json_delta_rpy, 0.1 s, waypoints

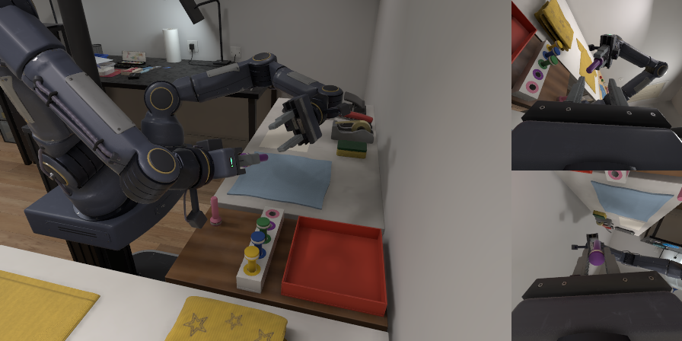R 452 -174 210, 40 87 -30, -87 27 -40, 26. L 493 -60 214, -41 -91 -9, -42 10 90, 44. Base. Camera 623 -733 529, -23 83 -51, 97 26 -1

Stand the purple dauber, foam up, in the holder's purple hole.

{"right": {"position": {"x": 6.7, "y": 3.0, "z": -3.6}, "rotation": {"roll": -5.2, "pitch": 2.3, "yaw": -0.2}, "grip": 0.00}, "left": {"position": {"x": 2.8, "y": 6.8, "z": -2.9}, "rotation": {"roll": 3.8, "pitch": -1.6, "yaw": -0.5}}}
